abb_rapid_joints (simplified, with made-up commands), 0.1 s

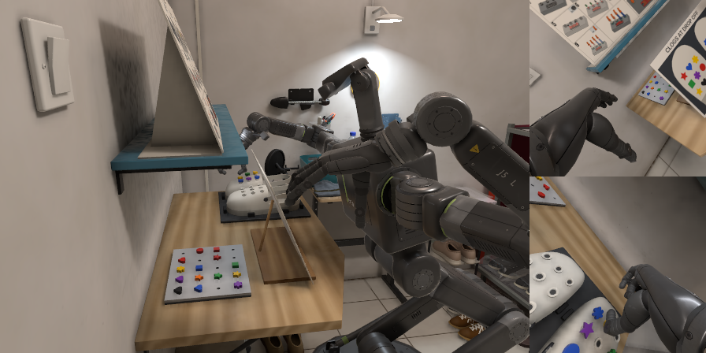R joints 108 101 -76 121 90 -65 7, 430 -430 113, 9 -5 -100, 97 24 7, 29, tips 19 13 111, 17 72 108, 6 43 74, -10 40 66, -21 39 60. L joints 96 104 -34 120 122 -76 -2, 352 362 280, 24 -13 -96, -83 48 -28, 96, tips 15 12 123, 21 -106 124, 4 -106 125, -13 -107 122, -28 -104 102. Torso joints 130. Base. Camera 569 913 514, -19 -94 -29, -98 20 -1
T_ROB_R: MoveAbsJ [108.4,100.7,-75.8,121.2,89.9,-65.4,7.5], v10, fine, tool0;
T_ROB_R: g_MoveTo 29.5;
T_ROB_R: Set_thumb [18.9,13.3,110.7];
T_ROB_R: Set_index [16.5,72.2,108.0];
T_ROB_R: Set_middle [6.5,43.4,74.0];
T_ROB_R: Set_ring [-10.2,40.2,65.9];
T_ROB_R: Set_little [-21.3,38.9,59.8];
T_ROB_L: MoveAbsJ [96.3,103.6,-33.8,119.5,122.2,-76.2,-1.5], v10, fine, tool0;
T_ROB_L: g_MoveTo 96.0;
T_ROB_L: Set_thumb [15.0,12.0,123.1];
T_ROB_L: Set_index [21.1,-105.7,124.2];
T_ROB_L: Set_middle [4.0,-106.2,125.3];
T_ROB_L: Set_ring [-12.6,-106.9,121.5];
T_ROB_L: Set_little [-28.2,-104.4,102.2];
Set_torso [130.5];
Set_base [0.0,0.0,0.0];

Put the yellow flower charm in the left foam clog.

T_ROB_R: MoveAbsJ [106.9,92.0,-74.2,124.6,79.2,-65.6,13.8], v400, fine, tool0;
T_ROB_R: g_MoveTo 22.5;
T_ROB_R: Set_thumb [16.8,20.7,106.4];
T_ROB_R: Set_index [16.3,72.3,107.9];
T_ROB_R: Set_middle [6.2,43.5,73.6];
T_ROB_R: Set_ring [-10.2,40.0,65.7];
T_ROB_R: Set_little [-20.9,39.0,59.8];
T_ROB_L: MoveAbsJ [96.3,103.6,-33.9,119.6,122.1,-76.1,-1.6], v10, fine, tool0;
Set_base [-0.2,0.0,0.0];
